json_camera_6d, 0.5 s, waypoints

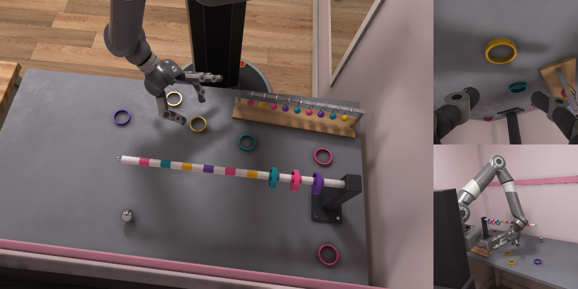R -81 -114 996, 56 58 59, 64 -76 14, 66, tips 0 -46 176, 30 122 159, 0 44 178, -30 122 159. Base. Camera 1784, 0 -38 -92
{"arm": {"position": [-0.081, -0.114, 0.996], "rotation": [-0.527, -0.298, 0.796, 0.638, -0.757, 0.139], "gripper": 0.066, "thumb": [0.000, -0.046, 0.176], "index": [0.030, 0.122, 0.159], "middle": [0.000, 0.044, 0.178], "ring": [-0.030, 0.122, 0.159]}, "base": [0.000, 0.000, 0.000]}

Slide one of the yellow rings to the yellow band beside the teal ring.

{"arm": {"position": [-0.083, -0.098, 1.048], "rotation": [-0.682, -0.194, 0.705, 0.536, -0.788, 0.302], "gripper": 0.066, "thumb": [0.000, -0.046, 0.176], "index": [0.030, 0.126, 0.156], "middle": [0.000, 0.044, 0.178], "ring": [-0.030, 0.126, 0.156]}, "base": [0.000, 0.000, 0.000]}
